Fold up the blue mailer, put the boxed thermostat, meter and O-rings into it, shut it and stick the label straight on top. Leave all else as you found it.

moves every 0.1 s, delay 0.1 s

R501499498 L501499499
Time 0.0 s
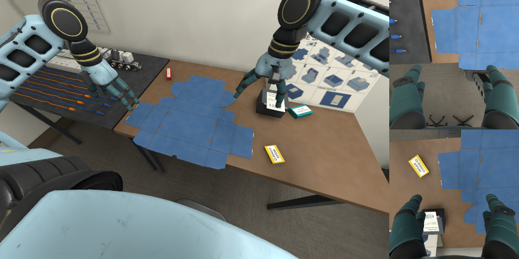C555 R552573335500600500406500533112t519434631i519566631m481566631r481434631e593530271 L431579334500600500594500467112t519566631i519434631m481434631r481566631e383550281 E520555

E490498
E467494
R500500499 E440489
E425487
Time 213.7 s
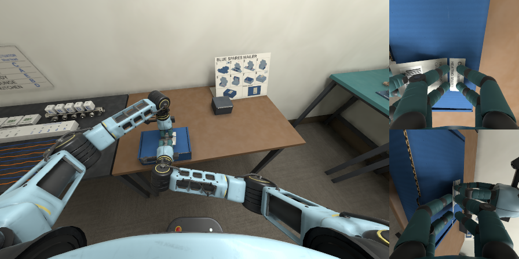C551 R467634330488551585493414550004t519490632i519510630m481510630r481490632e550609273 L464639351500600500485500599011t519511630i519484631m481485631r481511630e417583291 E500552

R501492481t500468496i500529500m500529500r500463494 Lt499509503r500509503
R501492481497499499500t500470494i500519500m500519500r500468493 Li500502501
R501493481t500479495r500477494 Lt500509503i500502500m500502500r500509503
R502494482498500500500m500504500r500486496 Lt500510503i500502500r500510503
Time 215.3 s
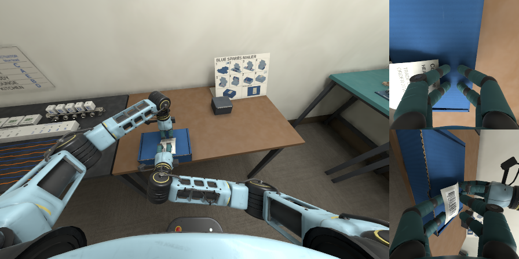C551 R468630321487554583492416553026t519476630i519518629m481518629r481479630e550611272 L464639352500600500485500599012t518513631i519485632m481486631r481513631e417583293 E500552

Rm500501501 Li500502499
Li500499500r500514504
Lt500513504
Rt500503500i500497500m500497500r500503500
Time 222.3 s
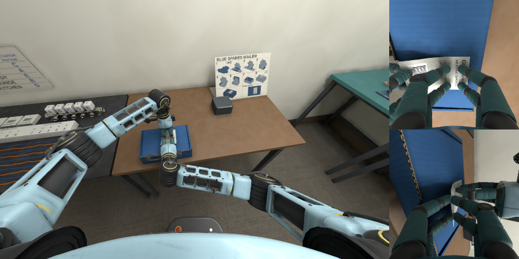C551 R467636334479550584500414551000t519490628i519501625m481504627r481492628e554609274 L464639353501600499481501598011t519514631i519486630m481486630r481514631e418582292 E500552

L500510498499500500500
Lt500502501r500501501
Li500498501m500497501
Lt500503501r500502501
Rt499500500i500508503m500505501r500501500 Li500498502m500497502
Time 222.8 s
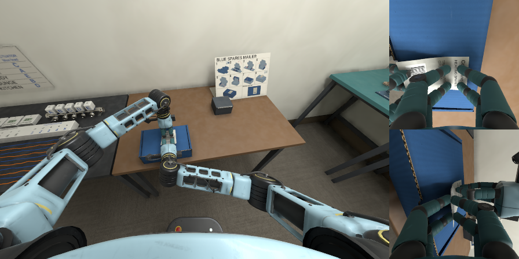C551 R467636335479549584500414551000t519490628i519501625m481504627r481492628e554609275 L464639354500600499481501598010t519513630i519487630m481487630r481513630e419582292 E500552

Rt499500500i500507503m500504500r500501500 Li500497502
Rt501500500i500508503r500500499 Lt500504502m500496502r500503502
Rt501500500i500507502m500504500r500500499
Ri500506501m500505501 Lt500504502i500496502m500495502
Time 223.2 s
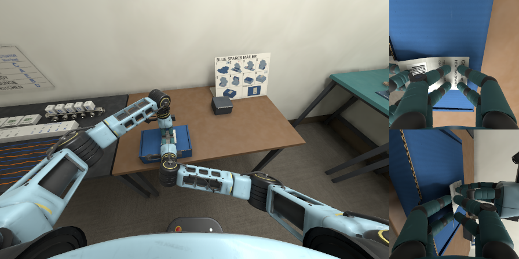C551 R467636335479549584500414551002t518489629i519507628m481508628r481492628e554609275 L464639354501600499481501598010t519513630i519487631m481487631r481513630e419582293 E500552

Ri500506501m500506501r500501500 Lt500505502
Ri500506501m500506501 Lr500504502
Li500495502m500494502
Lt500506502
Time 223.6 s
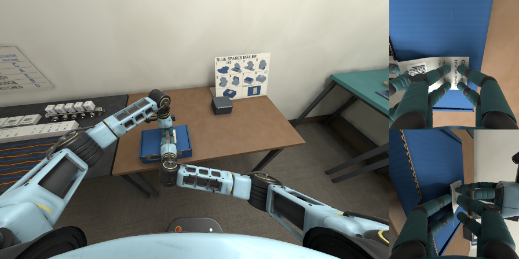C551 R467636335479549584500414551008t519489629i519514629m481513628r481492628e554609275 L464639354501600499481501598010t519513630i519487631m481487631r481513630e419582293 E500552

hold
Lr500505502
Ri500506500m500506501 Lt500507503i500494502m500493502r500505503
hold
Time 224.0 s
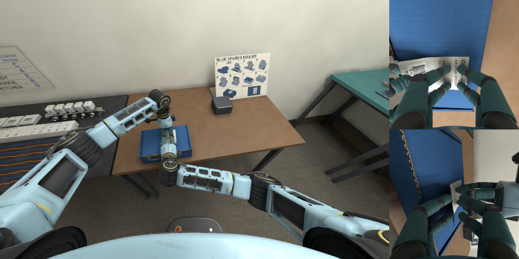C551 R467636335479549584500414551012t519489629i519517629m481516629r481492628e554609275 L464639354501600499481501598010t519513630i519487631m481487631r481513630e419582293 E500552

Ri500506501m500506501
R501500499i500506500m500506500 Lt500508502i500494502m500493502r500506502
R501500497i500506500m500506500 Lm500493502
R502500495i500506500m500506500 Li500493502
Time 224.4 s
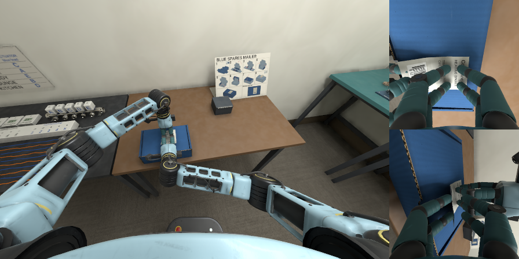C551 R467636335479549584500414551018t519489629i519523630m481522630r481492628e554609275 L464639354501600500481500598010t519513631i519487631m481486631r481513631e418582293 E500552

R502500493 Lt500508502r500507502
R502500492 Lm500492502
R500500501 L501500500500500500500
R500499502 Lt500508503i500492502r500508503
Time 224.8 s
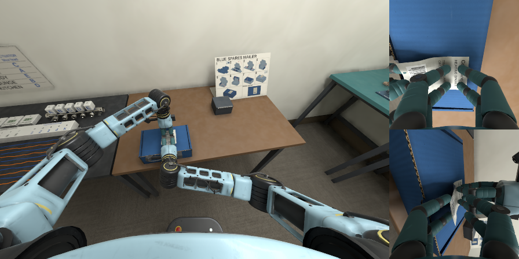C551 R468636333479549584500414550025t519488629i519529630m481528630r481490629e555609274 L464639353501600499481501598011t519514631i519486631m481486631r481513631e419582292 E500552

Li500493502
L500501499i500496501
Lt500503501i500498501m500499501r500503501
Lt500502500i500499500m500500501r500502500
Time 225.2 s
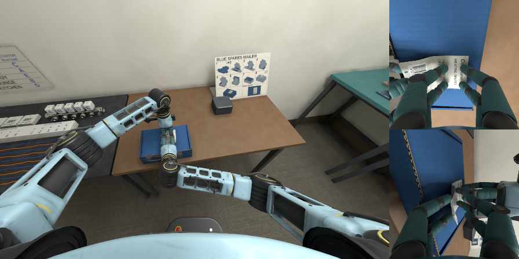C551 R467636334479549584500414551024t519489629i519529630m481528630r481491628e555609274 L464639353501600499481501598021t519519633i519482632m481480632r481518633e419581292 E500552

L500503499t500501500i500500499m500501500r500501500
L500505499t500499500i500501500m500502500
L500507499t500499500i500501500m500503499r500500499
L500510499t500498500i500502500m500504499r500499500
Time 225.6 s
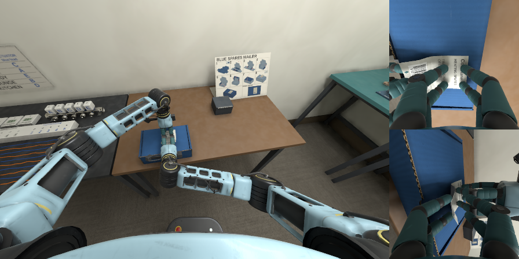C551 R467636334479549584500414551023t519489629i519528630m481528630r481491628e555609274 L464639353501600499481501598021t519519632i519482632m481481633r481518632e419581292 E500552

R501499499500500501500 L500512498t500498499i500503499m500505498r500499499
R501499498499502504500 Lt500497500r500498500
R501499498498503508500 Li500503499r500498499
R501499498498504510500 Lt500497499i500504499m500503499r500496499
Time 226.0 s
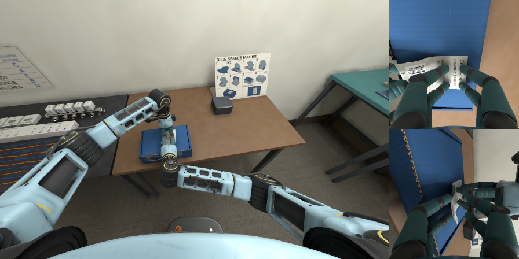C551 R467636334479549584501414551024t519489629i519529630m481528630r481491628e555609274 L464639354500600500481500598017t519517631i519484631m481484631r481517631e419582292 E500552

R501498498498504511500 Lt500494498i500509497m500509497r500491497
R502499497498505511500 Lt500491497i500513495m500513495r500486495
R502499497498504510500 Lt500492497i500512494m500513495r500487495
R502499497499503507500m500501500 Lt500496499i500507497m500507497r500493497
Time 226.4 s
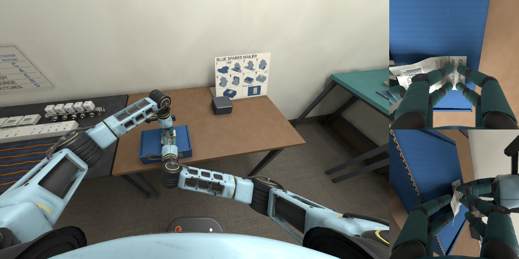C551 R468636333476549584515417553024t519489629i519529630m481528630r481492628e556611271 L464640354500600501481499598002t519511628i519493629m481493628r481508628e419582292 E500552

R501499498 Lt500500501i500501500m500502500r500498500
Lt500502502i500497501m500499501r500501501
Lt500503503i500496502m500497502r500503502
Lt500504503i500495502m500496502r500504502
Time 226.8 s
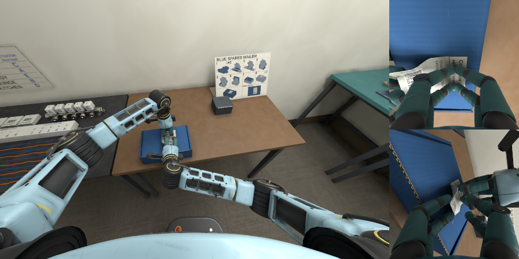C551 R468636333476549584522418553025t519488629i519529630m481529630r481492628e556612270 L464640354501600500481500598000t519508627i519495628m481494628r481506627e419582292 E500552

Lt500505503i500495502m500495502r500505502
L500509498i500495502m500495502r500505502
Lm500495502
Li500495502m500495502
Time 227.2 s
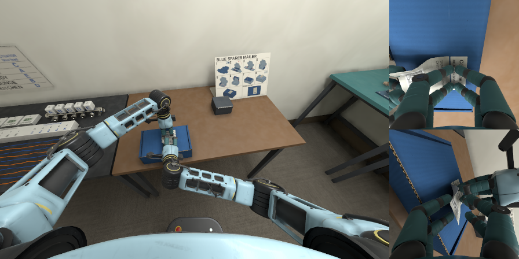C551 R468636333476548584522418553025t519488629i519529630m481529630r481492628e556612271 L464640354500600500481500598000t519509628i519492629m481492629r481508628e419582292 E500552

Lr500505503
L500500500500500500500
hold
Lr500505502
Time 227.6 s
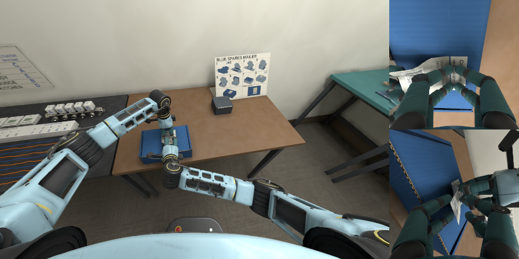C551 R468635333476548584522418553024t519489629i519529630m481529630r481492628e556612271 L464640354500600500482500598002t519509629i519491629m481491629r481508629e419582293 E500552

hold
hold
L500507498
L500512498499500500500m500498500
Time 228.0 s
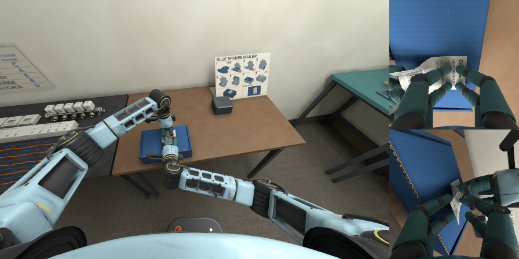C551 R468635333476548584522418553024t519489629i519529630m481529630r481492628e556612270 L464639354500600500482500598006t519510630i519488630m481489630r481510630e419582292 E500552

R501500498
R501501497 L500512498
R501501496 Lm500498501
R501500495 L500512498
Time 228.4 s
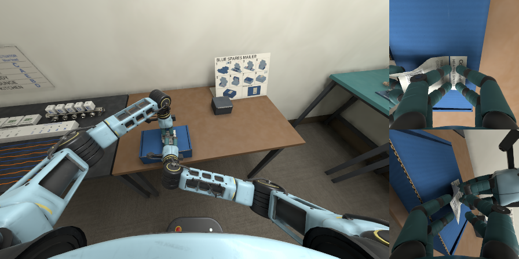C551 R468636333476548584522418553025t519488629i519529630m481529630r481492628e556612271 L464640354500600500482500598006t519510629i519488630m481488630r481510629e419582293 E500552

R501499494 Lm500499501
R501499494
hold
Ri500501501m500501501 Lr500502501
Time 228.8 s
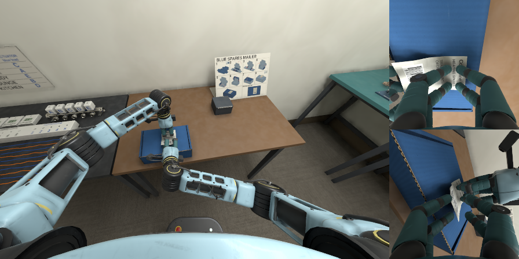C551 R468636331476548584522418553024t519489629i519529630m481529630r481492628e556612270 L464640355500600500482500598006t519511629i519488630m481489630r481510629e419582293 E500552

Li500500501
Lm500499500
Lt500502501
R500500499501500499500t499493502i500495500m500495500r500489503
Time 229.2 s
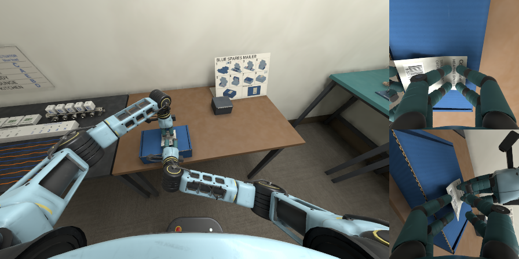C551 R468636331476548584522418553025t519489629i519530631m481530631r481492628e557612270 L464640354500600500482500598006t519511629i519488630m481489630r481510629e419582293 E500552

R501499494502498493500i500488500m500489500 L500508498i500499501m500499501
R502498487504496486500t499495502i500497500m500497500r500493502 L500504498t500503502i500497501m500497501r500503502
R503498482505495480500t500503499i500496499m500496499r500504499 L500500499t500504502r500504502
R504499478507495479500t500499500i500496500m500496500r500498500 L500496499i500496501m500496501r500505502
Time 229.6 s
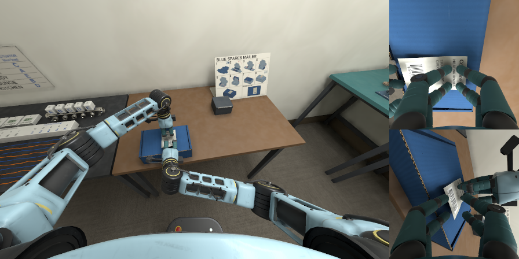C551 R469635329477548585514416552024t518483631i519523631m481523631r481484630e556612270 L464640354500600500482500598006t519511629i519489630m481488630r481511629e419582293 E500552

R506504470508496484500m500496501r500497501e500501497 L499494499498499499500t500505502m500497501r500506502
R507513465511498490500t500497501m500497501e503504491 L498493499497500499500t500505502m500499501r500505502
R506529471515499496500t500502500i500497500m500498500r500502500e502506488 L497494499494500499500t500501501r500501501
R503542485517500500500t500508498i500490497m500490496r500512496e495506487 L496496499493500499500
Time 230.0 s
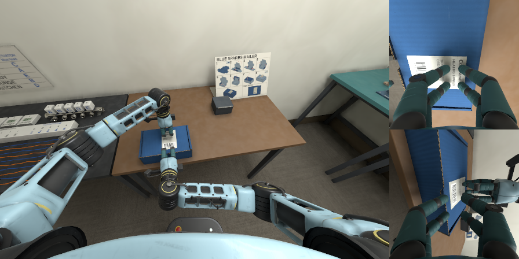C551 R471637318482543588494410543021t518482631i519520631m481520631r481483631e557613268 L464638353501600498481503598014t519516631i519485631m481485631r481516631e419581292 E500552

R500542503515500502500t500499500i500499500m500498500r500499500e489503493 L495498500492500499500t500499499
R497533515511500502500 L495499500492500499500
R498519514
R499508508502499501500m500502501
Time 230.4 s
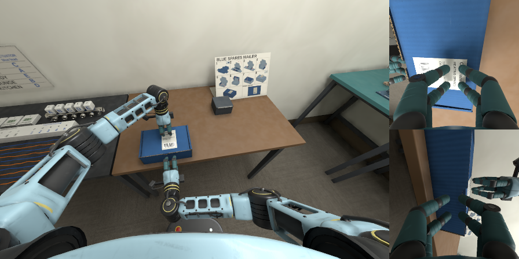C551 R471649318483526595495403525016t518484630i519516630m481516630r481485630e554614265 L462637353502599488481512598014t519515631i519485631m481485631r481515632e422579294 E500552

hold
hold
hold
L500505499
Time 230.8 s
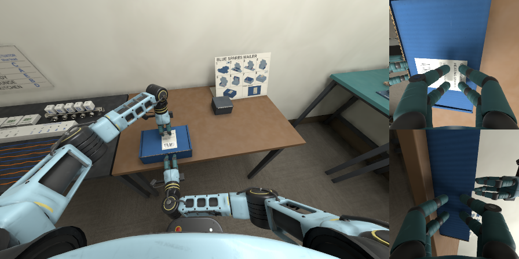C551 R470651320482524595496403524020t518482631i519518631m481517631r481482631e553614265 L462637353503599486481514597014t519515631i519485631m481485631r481515632e422579294 E500552

L500509497500501500500
L501509489
Rm500501500 L503506479
R500500500 L504506471r500501500
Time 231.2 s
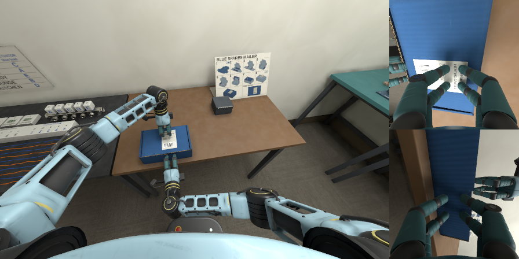C551 R470651320482524595496403524020t518482631i519518631m481517631r481482631e553614265 L462639353503599487482513597014t519515631i519485631m481485631r481514631e422580294 E500552

L505506468
L505506467t500500501
L505506467
R500500501m500502500 L505506467r500501501
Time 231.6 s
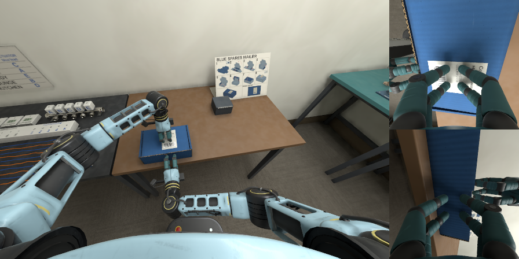C551 R470652320482524595496403524020t518482631i519518631m481518631r481482631e553614265 L463639345502599488482512598014t519515630i519485631m481485631r481514630e415583290 E500552

R500500501500501500500 L505505468
L505500472t500501501r500501501
Rm500502501 L504495480
Ri500501501 L503491504t500501501r500501501
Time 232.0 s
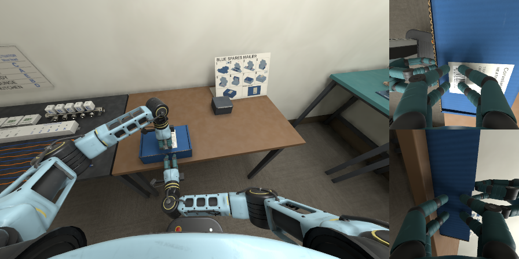C551 R470652320482524595496403524020t518482631i519517631m481518631r481482631e552614265 L465639333502599488482512598014t519515631i519485631m481485631r481515631e410585286 E500552

Rm500501501 L502489530
L503491551t500500499r500499500
R501499500 L503495558
L503501548
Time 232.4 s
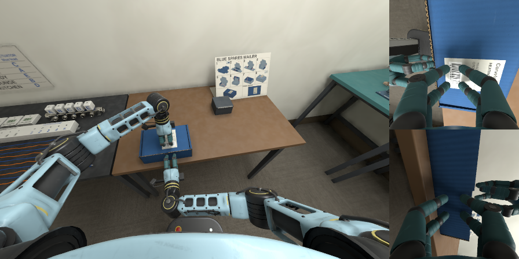C551 R470652320483524595496403524020t518482631i519518631m481519631r481482631e553614265 L466637340503599486482514597014t519515632i519485631m481485631r481516632e415583290 E500552

Rm500499500 L502507531
R500500499 L502510509
L503510493
L503506480
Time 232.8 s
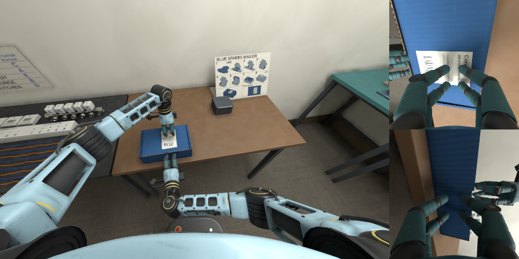C551 R470651320483524595496403524020t518482631i519518631m481518631r481482631e552614265 L466638353503599485482515597014t519515631i519485631m481485631r481515632e425579295 E500552

R500500500 L504506473r500501500
L505506469t500500501
L505506468
L505506467
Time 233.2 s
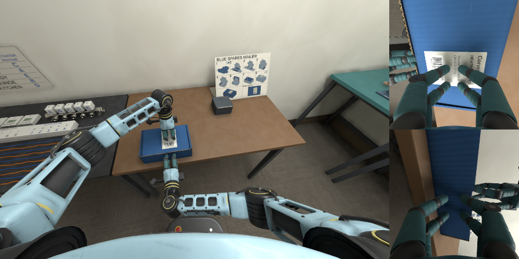C551 R470652321482524595496403524020t518482631i519518631m481518631r481482631e552614265 L468639346503599488482513598014t519515630i519485631m481485631r481514630e420582292 E500552

R500499501 L505506467r500501501
L505506467t500501501
L505506469r500501501
Ri500501500 L504506477
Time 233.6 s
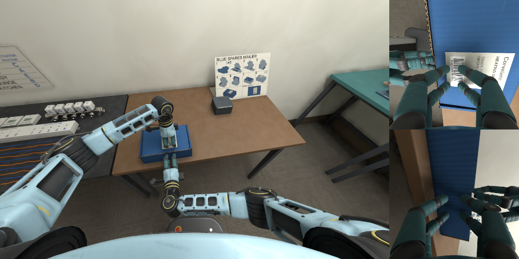C551 R470651321482524595496403524020t518482631i519517631m481518631r481482631e552614265 L469639336502599488482512598013t519514631i519485631m481485631r481515631e414584289 E500552

Lt500501501r500501501
hold
hold
Lt500501501
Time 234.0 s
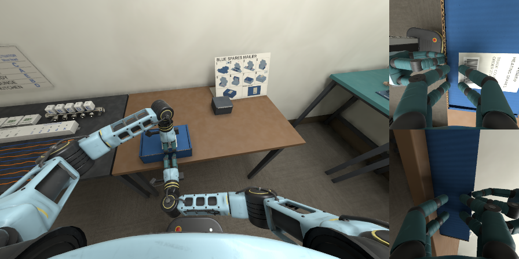C551 R470651321482524595496403524019t518482631i519517631m481517631r481482631e552614266 L470639331502599488482512598014t519515631i519485631m481485631r481515631e412585287 E500552

Ri500502500 L500504497
Rm500501499 L500496497t500502501
R501499498 L500485498
R507496487499500500500m500501500 L495468503
R514491474498499500500i500502501 L488455507501499499500t500500499r500499500e492487503
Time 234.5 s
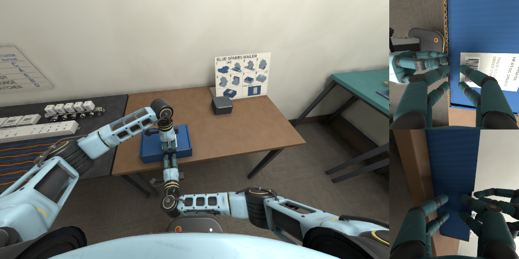C551 R470651320483524595496403524020t518482631i519518631m481518630r481482631e552614265 L470637330502599487482514597015t519516632i519485631m481485631r481516632e412585286 E500552

R524485471497496499500i500500501 L472457501503498498500t500499499
R532480478496493499500 L458466492506497497500
R540476490495490498500i500499500e560488510 L447475485507496497500
R545473498495487498500m500499500e568479514 L443480483507496497500
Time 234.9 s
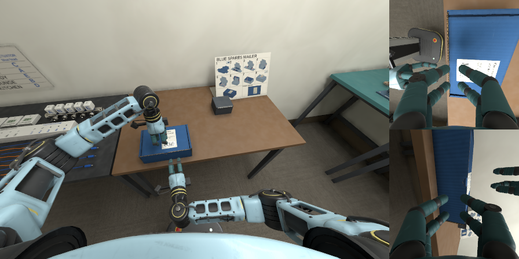C551 R478646312477529593493404528021t518482631i519519631m481519631r481482631e563615264 L460623330506600492480509598014t519515631i519485631m481485631r481515632e404581284 E500552

R548471501494486497500e571470514 L441482482507496497500
R550470502494485497500e572463510 L442483481507496497500
R550469502494485497500e570456504 L442482481507496496500
R547470502494486498500e565452499 L445483482507497497500
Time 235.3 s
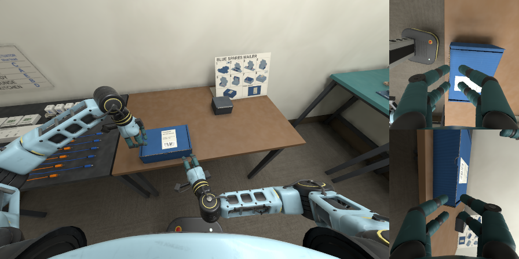C551 R493638312464537586485407534021t518482631i519518631m481518631r481482631e588606269 L442617325510600501476502597014t519515631i519485631m481485631r481515632e387574268 E500552

R532478501496490499500 L461487487505498498500
hold
R505496501
hold
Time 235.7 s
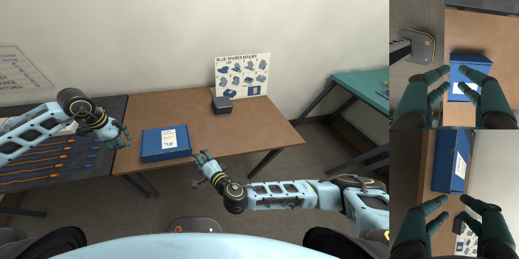C551 R505630313454542578479409537021t518482631i519518631m481518631r481482631e605593269 L427613321513599508473496596014t519515631i519485631m481485631r481515632e377564254 E500552

hold
hold
hold
R501500497
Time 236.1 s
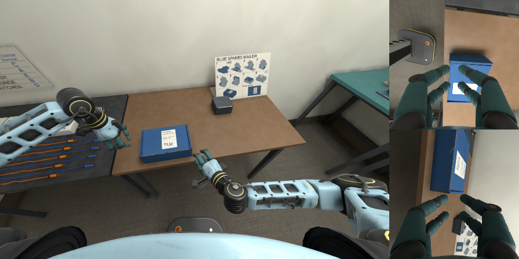C551 R505630313454542578479409536021t518482631i519518631m481518631r481482631e605592269 L427613321513599508473496596014t519515631i519485631m481485631r481515632e377564253 E500552

R501500497 L501500498
hold
R501499498
hold
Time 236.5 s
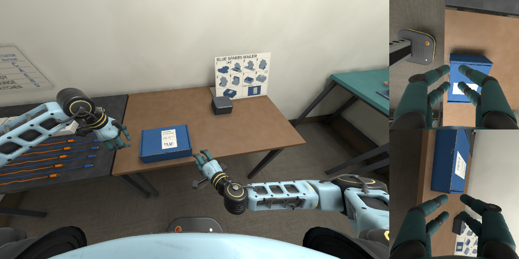C551 R505630313454542578479409536021t518482631i519518631m481518631r481482631e605593268 L427613320512599508473496596014t519515631i519485631m481485631r481515632e377564253 E500552

hold
hold
hold
hold
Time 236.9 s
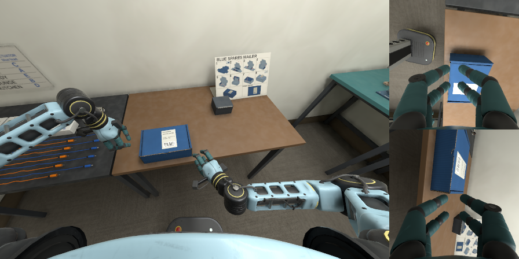C551 R505630313454542578479409536021t518482631i519518631m481518631r481482631e605593268 L427613320512599508473496596014t519515631i519485631m481485631r481515632e377564253 E500552

hold
hold
hold
hold
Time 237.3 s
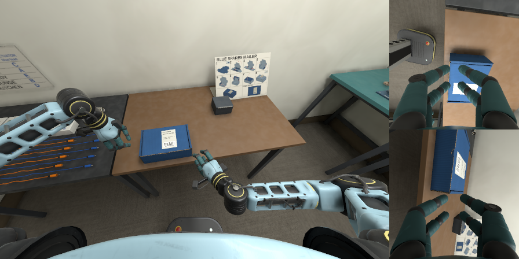C551 R505630313454542578479409536021t518482631i519518631m481518631r481482631e605593268 L427613320512599508473496596014t519515631i519485631m481485631r481515632e377564253 E500552

done
